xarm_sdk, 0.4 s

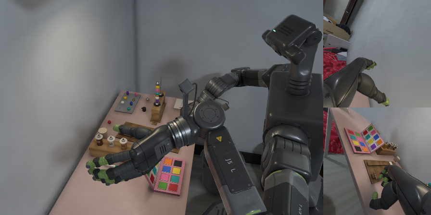R 393 -75 34, 10 5 -99, 67 73 10, 25, tips 16 19 107, 16 75 108, 6 43 75, -10 40 66, -21 39 59. L 445 468 417, 96 8 -25, 8 -100 1, 96, tips 15 12 123, 21 -106 124, 4 -106 125, -13 -107 122, -28 -104 102. Base. Camera 204 805 824, 27 -75 -60, -93 -36 3
right.set_servo_cartesian([392.9, -75.4, 34.0, 174.2, 2.3, 137.3])
right.set_gripper_position(219)
right.move_thumb(16.2, 19.3, 106.6)
right.move_index(16.5, 74.7, 108.0)
right.move_middle(6.0, 43.5, 74.6)
right.move_ring(-9.6, 39.9, 66.4)
right.move_little(-20.9, 39.1, 59.5)
left.set_servo_cartesian([444.6, 468.0, 416.9, 178.9, -75.3, 5.7])
left.set_gripper_position(850)
left.move_thumb(15.0, 12.0, 123.1)
left.move_index(21.1, -105.6, 124.2)
left.move_middle(4.0, -106.2, 125.3)
left.move_ring(-12.6, -106.9, 121.5)
left.move_little(-28.2, -104.4, 102.2)
base.move(0.0, 0.0, 0.0)

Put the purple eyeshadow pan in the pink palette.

right.set_servo_cartesian([412.9, -167.8, 23.8, 179.0, -7.4, 123.8])
right.set_gripper_position(218)
right.move_thumb(16.7, 19.1, 106.5)
right.move_index(16.4, 74.7, 108.1)
right.move_middle(6.0, 43.5, 74.8)
right.move_ring(-9.7, 39.9, 66.8)
right.move_little(-21.4, 39.7, 59.2)
left.set_servo_cartesian([444.5, 467.7, 417.1, 178.8, -75.4, 5.8])
base.move(0.1, 0.0, 0.0)
